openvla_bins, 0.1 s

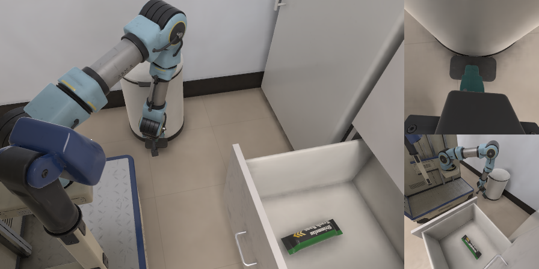R -194 20 1252, -10 22 97, 99 0 10, 0. Camera 1064, 3 -63 -77

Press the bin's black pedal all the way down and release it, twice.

127 130 132 128 128 128 2
